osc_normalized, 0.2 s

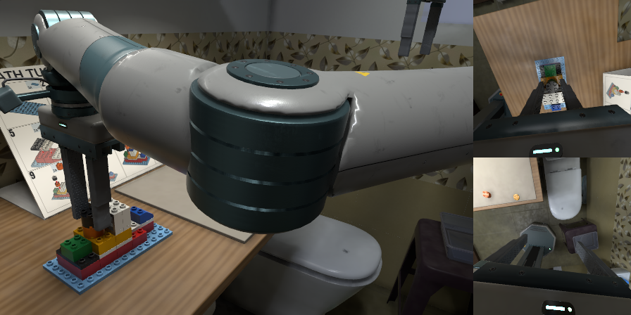R 407 -167 322, 0 0 -100, 0 -100 0, 128. L 520 660 85, 0 0 -100, 97 23 0, 42. Camera 32 829 385, 66 -65 -38, -68 -73 5

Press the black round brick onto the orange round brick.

[0.000, 0.000, 0.000, 0.000, 0.000, 0.000, -1.00, -0.001, -0.001, 0.007, 0.000, 0.000, 0.000, 0.34]
